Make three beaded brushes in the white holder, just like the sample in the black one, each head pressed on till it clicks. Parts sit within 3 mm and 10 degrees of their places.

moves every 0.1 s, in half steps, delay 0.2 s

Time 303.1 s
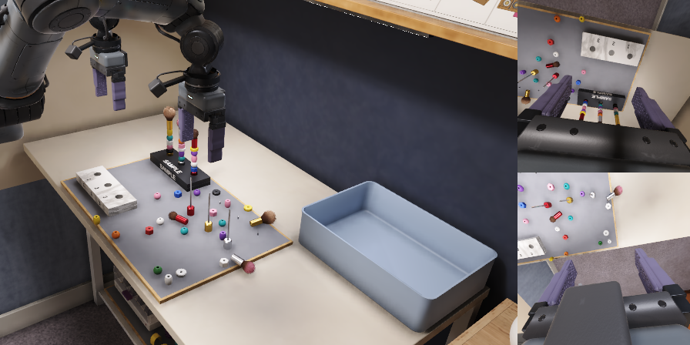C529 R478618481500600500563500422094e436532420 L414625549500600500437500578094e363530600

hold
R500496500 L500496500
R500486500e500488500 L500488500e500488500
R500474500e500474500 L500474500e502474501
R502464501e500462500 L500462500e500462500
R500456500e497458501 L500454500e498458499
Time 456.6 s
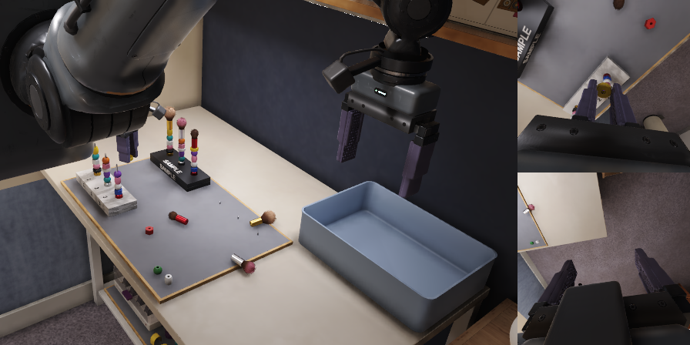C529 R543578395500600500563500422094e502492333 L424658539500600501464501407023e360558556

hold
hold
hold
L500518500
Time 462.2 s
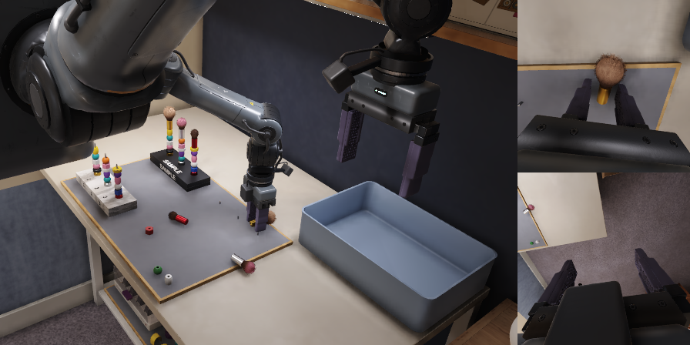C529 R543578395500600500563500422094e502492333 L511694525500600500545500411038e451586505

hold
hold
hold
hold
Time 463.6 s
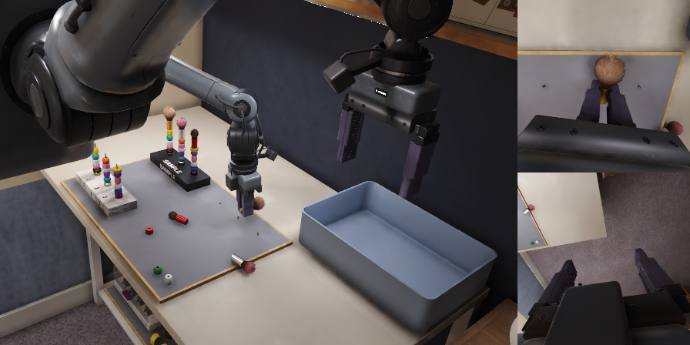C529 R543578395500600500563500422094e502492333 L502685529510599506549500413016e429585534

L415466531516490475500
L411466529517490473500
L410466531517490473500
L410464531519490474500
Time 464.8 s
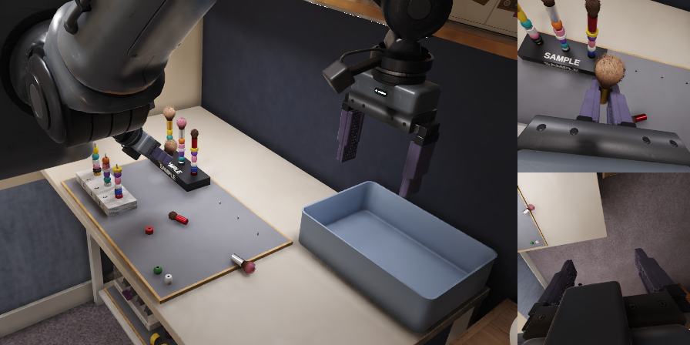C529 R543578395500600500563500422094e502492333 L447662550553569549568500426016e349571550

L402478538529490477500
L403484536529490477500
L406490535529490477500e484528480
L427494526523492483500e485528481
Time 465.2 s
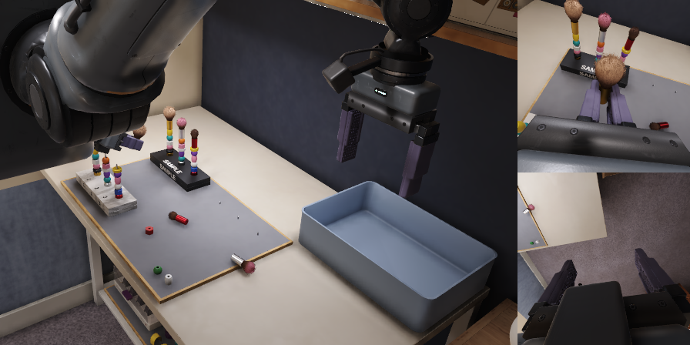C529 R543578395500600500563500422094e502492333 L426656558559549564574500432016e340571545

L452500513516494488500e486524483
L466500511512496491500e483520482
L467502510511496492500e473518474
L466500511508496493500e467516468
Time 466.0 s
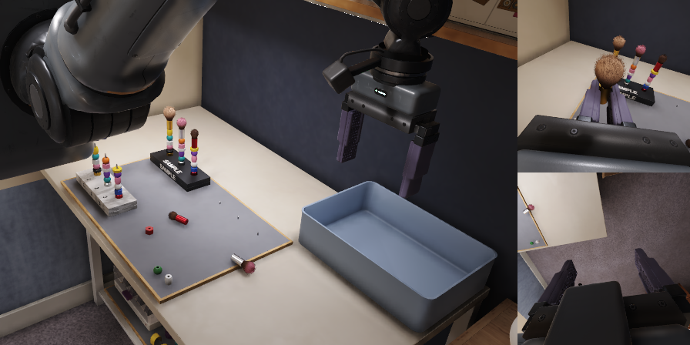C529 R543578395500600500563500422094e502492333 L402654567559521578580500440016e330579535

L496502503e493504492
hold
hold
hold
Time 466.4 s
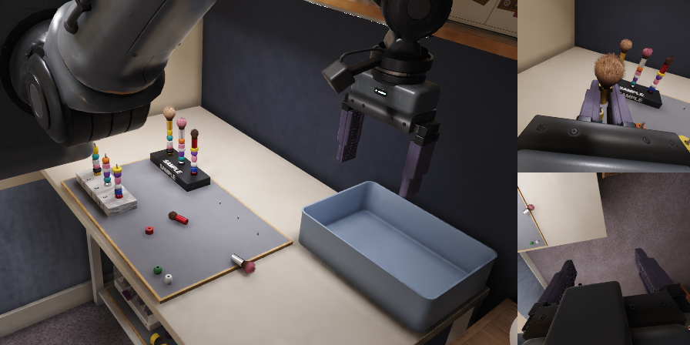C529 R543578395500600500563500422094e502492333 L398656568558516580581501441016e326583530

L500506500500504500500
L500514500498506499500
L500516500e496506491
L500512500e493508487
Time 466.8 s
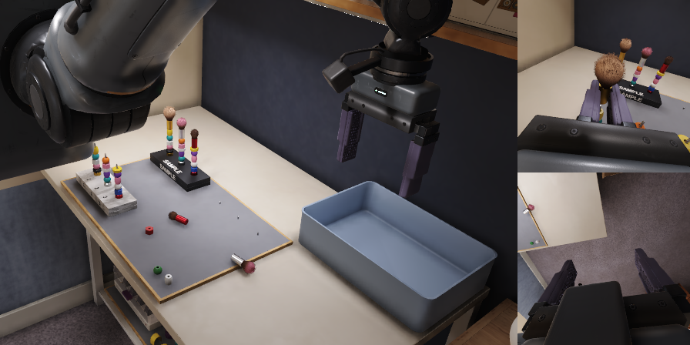C529 R543578395500600500563500422094e502492333 L398657568559516579580500440016e326583530

L499512497e493510487
L501514498e495512488
L501514498e497512489
L500516496e496512486
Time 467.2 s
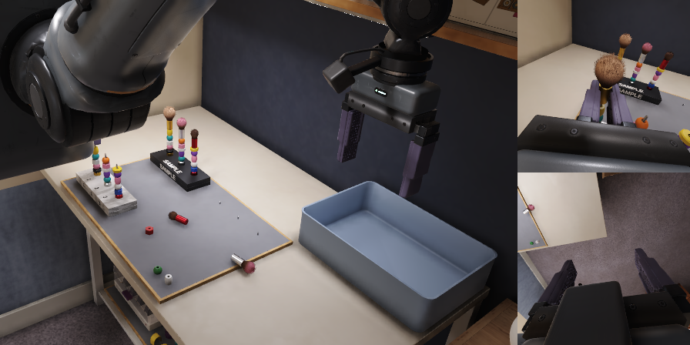C529 R543578395500600500563500422094e502492333 L398660568560517578579500439016e325585528

L498518495e496512486
L498520495e496512486
L499524493e496512486
L500524491e496512486
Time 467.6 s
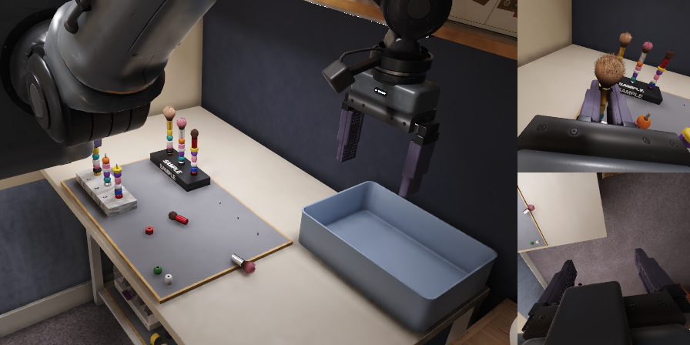C529 R543578395500600500563500422094e502492333 L398661568560515579579500439016e324587525

hold
L499522490
hold
hold
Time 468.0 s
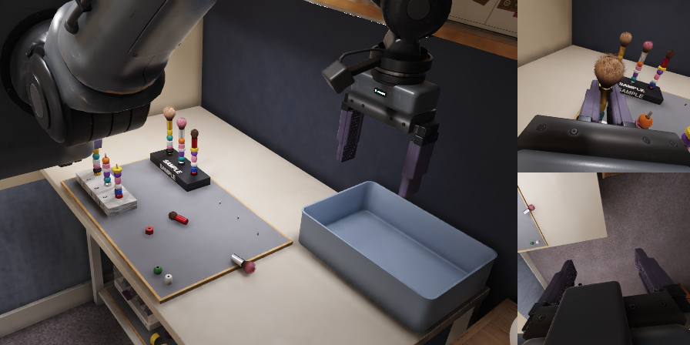C529 R543578395500600500563500422094e502492333 L399662568560514579579500439016e323589522

L497514494
L497506496
L499500497e491486500
L500494500e490488497
L500492500e494492499
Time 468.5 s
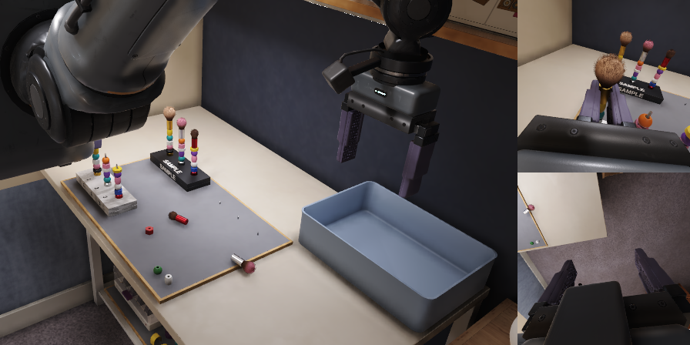C529 R543578395500600500563500422094e502492333 L398662568560516578579500439016e322587523

hold
hold
hold
L500504500
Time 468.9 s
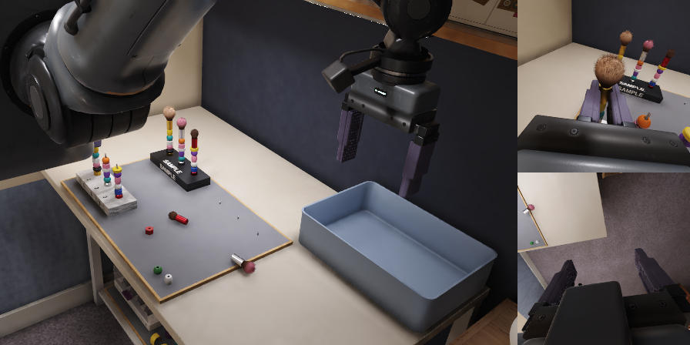C529 R543578395500600500563500422094e502492333 L398661568560517578579500439016e322586523

L500508500500500500522
L500506500
L500502500
hold
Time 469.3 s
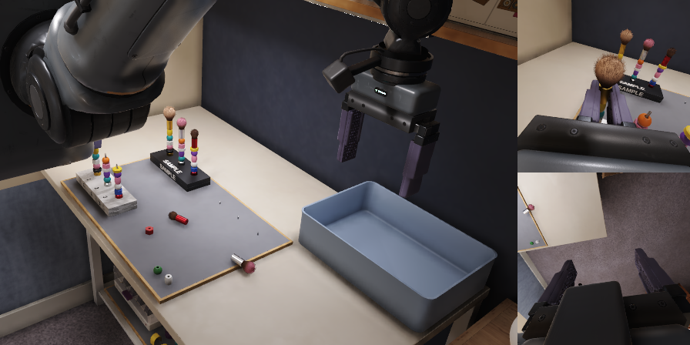C529 R543578395500600500563500422094e502492333 L398662568560517578579500439016e322587522

hold
hold
hold
hold
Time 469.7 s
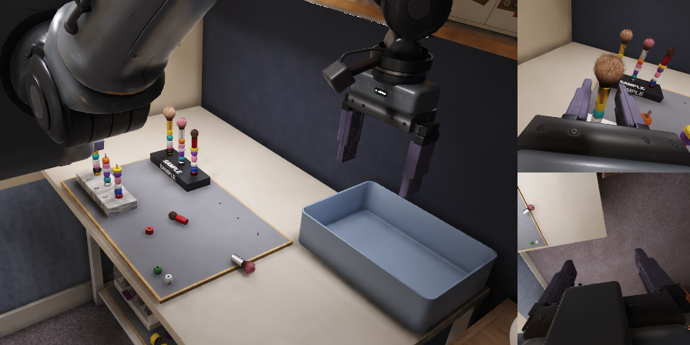C529 R543578395500600500563500422094e502492333 L398662568560517578579500439038e322587522

L487498482e486496483
L478494461499502502500e476492473
L484498430493508505500e470480475
L501498410488516509500e476472489
L517502398483520514500
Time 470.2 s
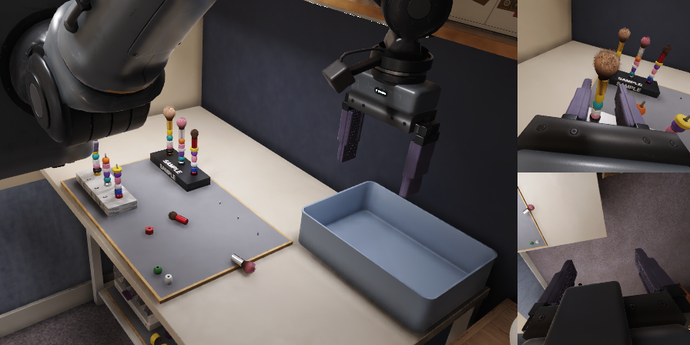C529 R543578395500600500563500422094e502492333 L395662562561518577579500438038e319586519

L531506396482524517500
L543508408482526520500
L553512419482526520500
L560512435481526522500
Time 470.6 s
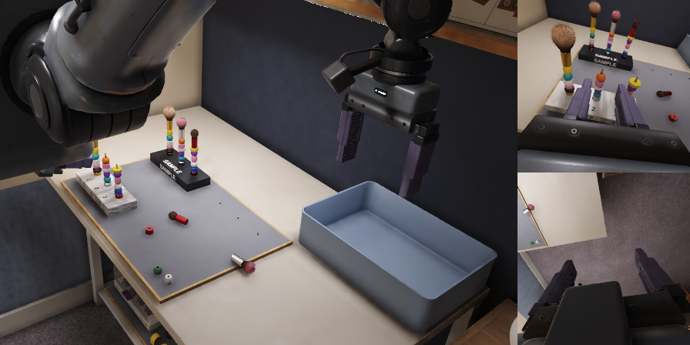C529 R543578395500600500563500422094e502492333 L401662537570537561566500425038e316579521

L568512446483526523500
L572512455485526524500
L575514459485526524500
L575512463487526525500
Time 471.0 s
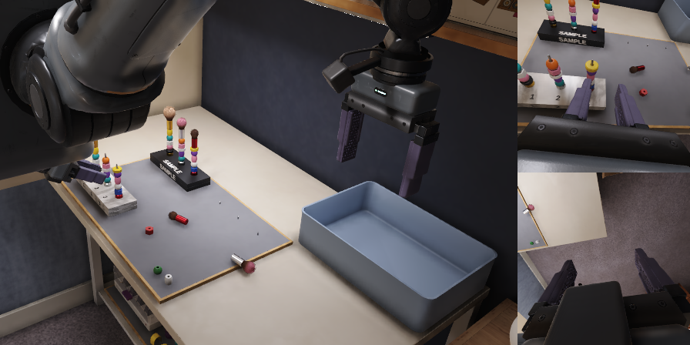C529 R543578395500600500563500422094e502492333 L414665526572554544552500415038e318577525

L575510463487526525500
L575512463488526526500
L574512465490526527500
L571510466492526527500
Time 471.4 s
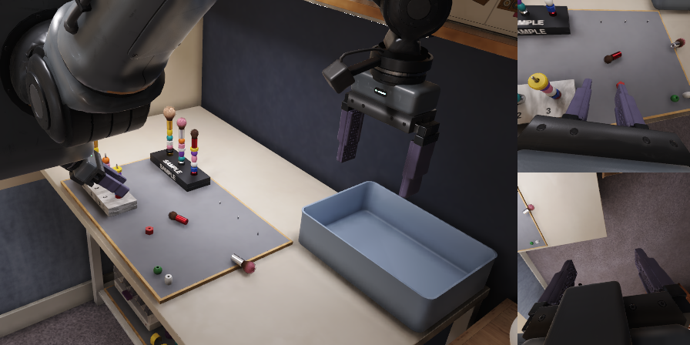C529 R543578395500600500563500422094e502492333 L430667517567570524535499406038e323579529

L568510467492526527500
L567510468495524527500
L569510469496524528500e612578516
L570510468496524528500e642572520
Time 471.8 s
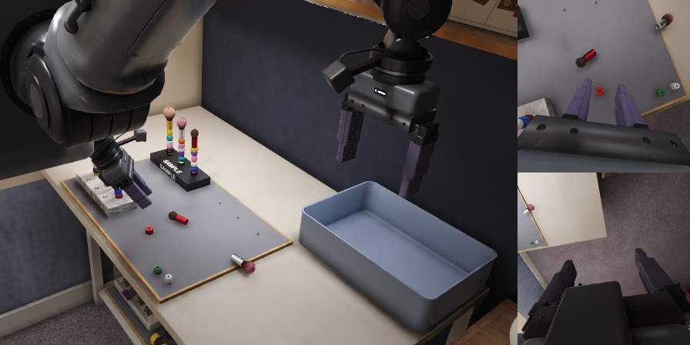C529 R543578395500600500563500422094e502492333 L446670509554584508516499401038e333591530

L573510471498524529500e659564514
L570510468500526530500e669550503
L571508466500526530500e677522505
L571508466502524530500e676494507
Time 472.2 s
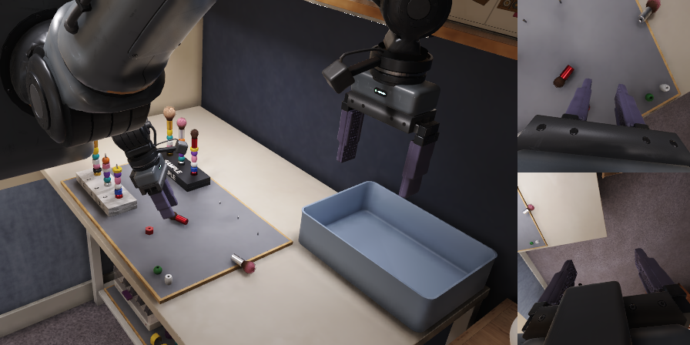C529 R543578395500600500563500422094e502492333 L461672502537593499497500400038e361607533

L572508468504526530500e676462507
L573508467505526528500e673434505
L568506471507526529500e664422491
L569504474508526527500e655422466
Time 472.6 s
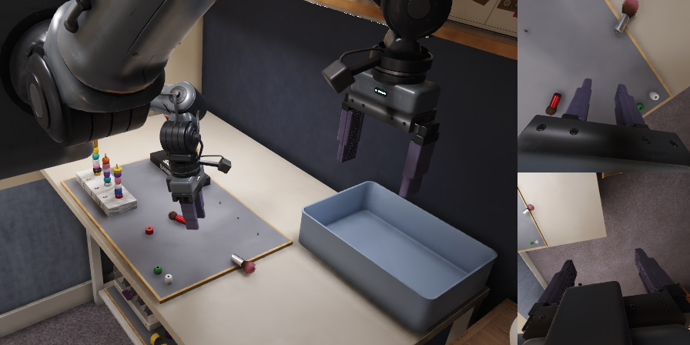C529 R543578395500600500563500422094e502492333 L477674494515599496477500403038e399607534

L570504472509524525500e644428440
L570508472512524525500e632436412
L566512475512526525500e618448389
L553518481510520519500e586464392
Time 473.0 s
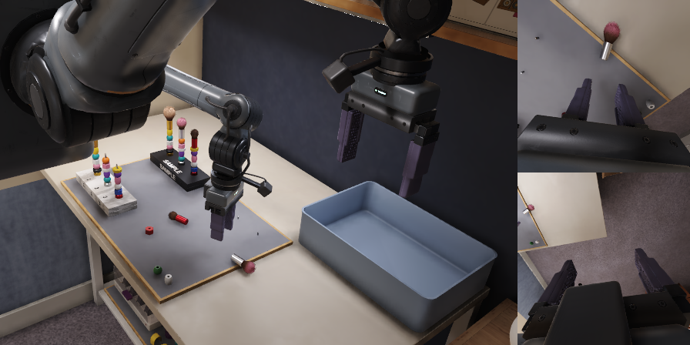C529 R543578395500600500563500422094e502492333 L492675488494600502459500409038e434590527

L534526489508512511500e555482412
L515522497504506505500e528492449
L506512501502502501500e511494481
hold
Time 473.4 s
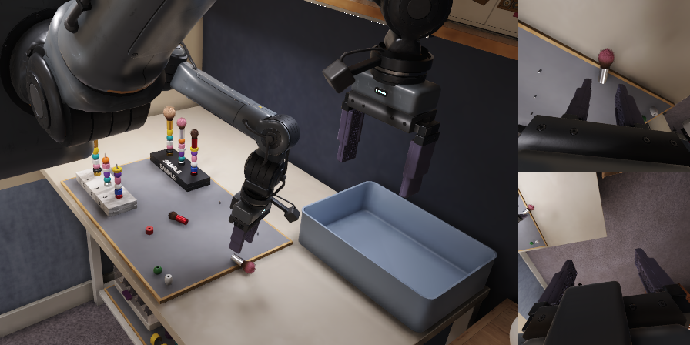C529 R543578395500600500563500423094e502492333 L502680484483598510447500415038e453582504

hold
hold
hold
L496520500500498500500
L493540501500494500500
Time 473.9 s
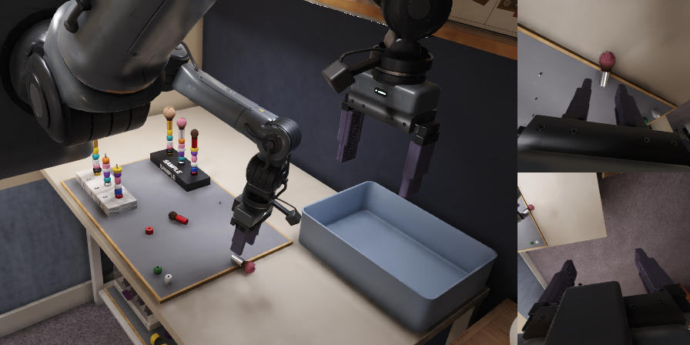C529 R543578395500600500563500422094e502492333 L502681485483598511447500415038e455581502

L492552502
L491554504
L494536503
L497514501
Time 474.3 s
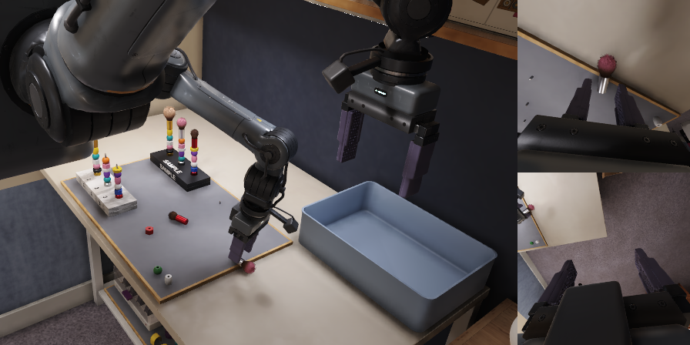C529 R543578395500600500563500422094e502492333 L501690485482598510449500414038e454586497

L502504501
hold
hold
L500500500500500500462
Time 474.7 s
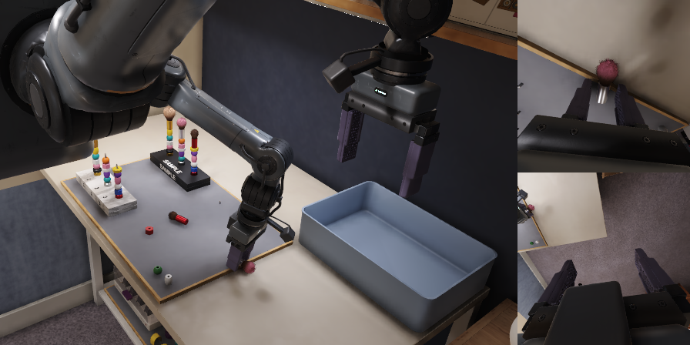C529 R543578395500600500563500422094e502492333 L500693485482598510449500414038e453587496

hold
hold
hold
hold
hold
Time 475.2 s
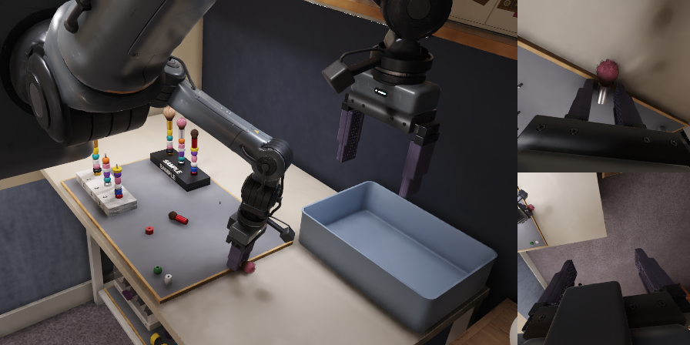C529 R543578395500600500563500422094e502492333 L500693485482598510449500414020e453587496

hold
hold
L497484501
L493472505499498497500
L480470516494492490500
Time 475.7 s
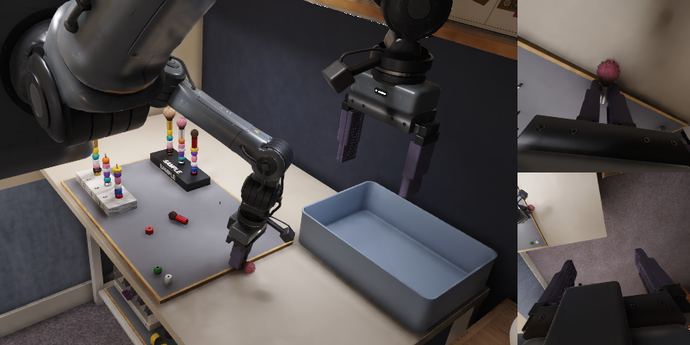C529 R543578395500600500563500422094e502492333 L500693485482598510449500414016e453587498

L463472526490488481500e432502629
L451476535487486474500
L446478537486484472500
L444478536486482472500
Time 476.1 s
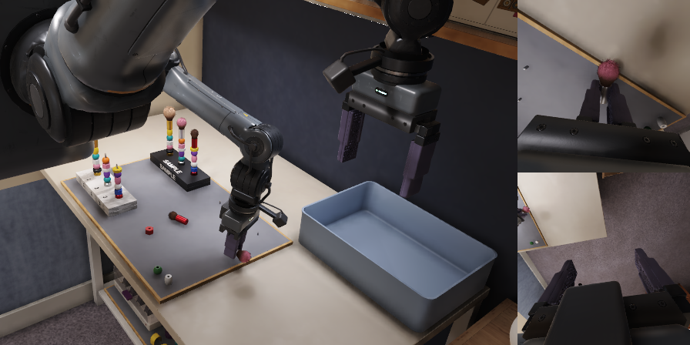C529 R543578395500600500563500423094e502492333 L495686490492600505455501411016e440586523

L443480533486482472500e367510589
L444480536487484470500
L443480537489484469500
L445478538492484468500
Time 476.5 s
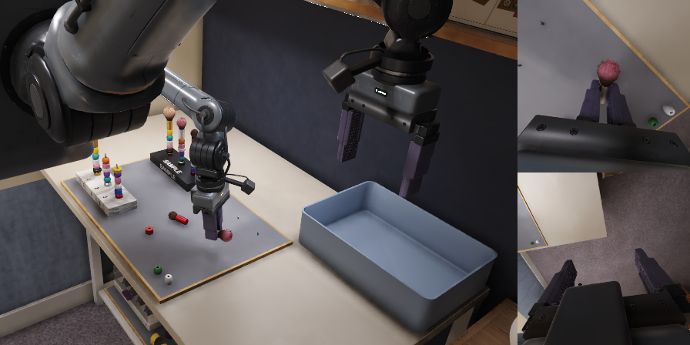C529 R543578395500600500563500423094e502492333 L484682497512599496466500406016e419587540

L445478538492484468500
L444478540492482468500
L446478541492482468500
L446478541495484468500
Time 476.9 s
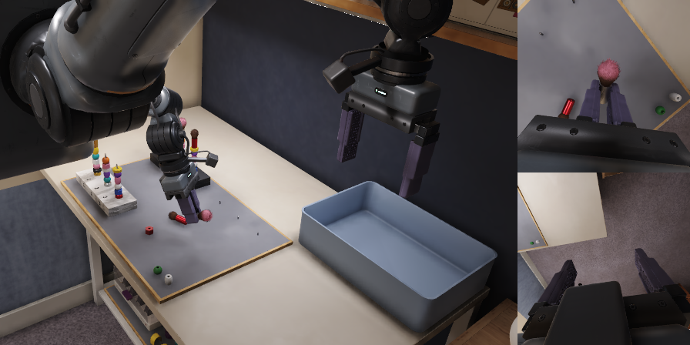C529 R543578395500600500563500422094e502492333 L472677505535593492478500402016e388585551

L445476543498484467500
L445474543498482467500
L447474544498482467500
L446474546500482466500
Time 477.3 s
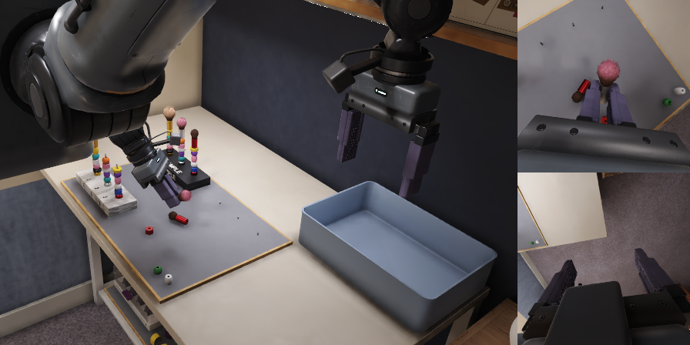C529 R543578395500600500563500422094e502492333 L459672515557582495491500400016e359579551

L444474545500482466500
L444474545502482467500
L444474545503482465500
L444474545505482466500
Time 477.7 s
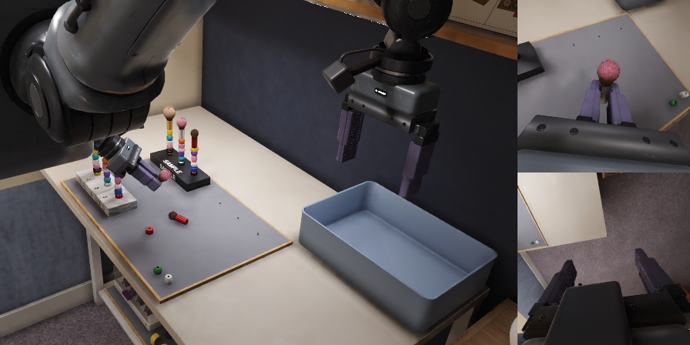C529 R543578395500600500563500422094e502492333 L447666524576565503504500400016e341571546

L443474546505482466500
L443474546507484467500
L442476544507484467500
L442478544507482467500
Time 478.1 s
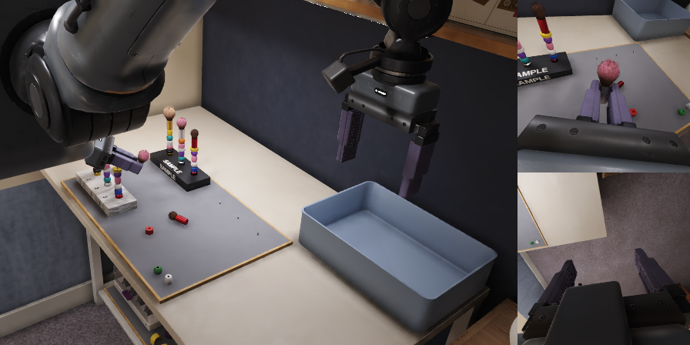C529 R543578395500600500563500422094e502492333 L434660535588544516518500402016e334567543

L440482543508482468500
L440486543510482469500
L443492542510482469500
L457504533507486474500e498558474
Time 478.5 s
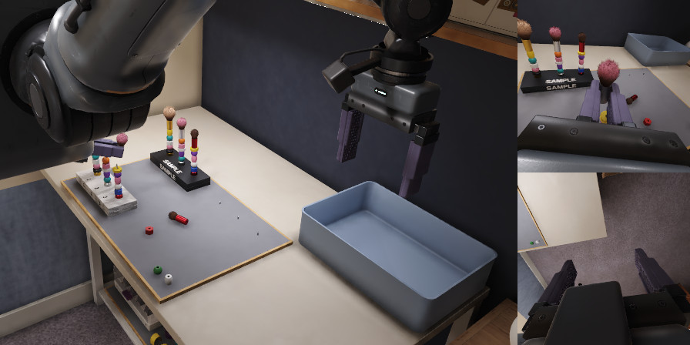C529 R543578395500600500563500422094e502492333 L420654545593521530530500405016e333571541

L472514521505490482500e483550461
L484514512e482530470
L494508503e493514487
L501504503e497508494
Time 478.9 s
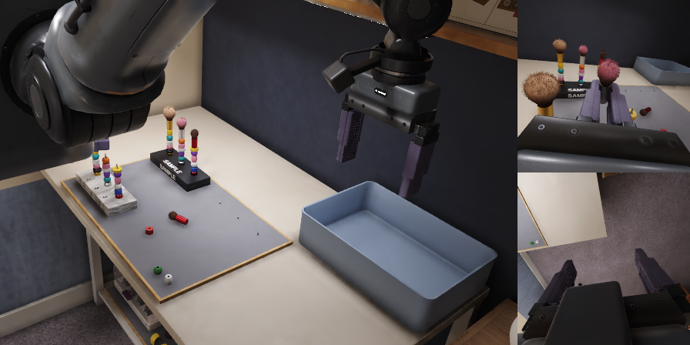C529 R543578395500600500563500422094e502492333 L410654552592502540540500408016e332582535

L502502501500500500500e499504497
hold
hold
L500504500500496500500
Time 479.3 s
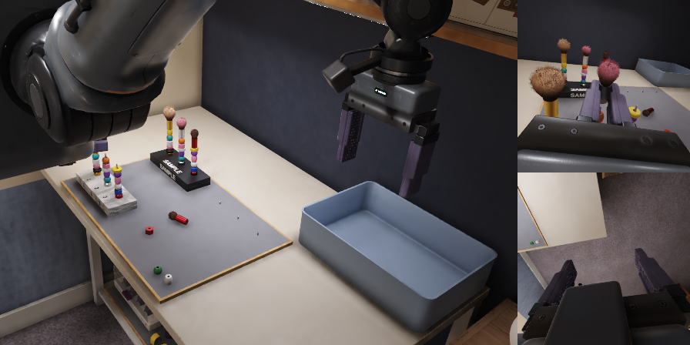C529 R543578395500600500563500422094e502492333 L409655553591501541541500409016e331584533

L500508500500492500500
L500510500501492498500e496518486
L502512501501494498500e493518483
L500514500500496500500e496514486
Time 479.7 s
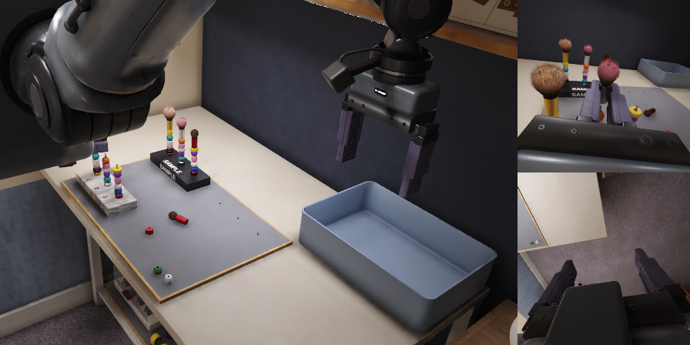C529 R543578395500600500563500422094e502492333 L409656553590501543543500410016e331585533

L500514500e499512490
L501514498e497512489
L499516497e498512487
L500520496e498512487
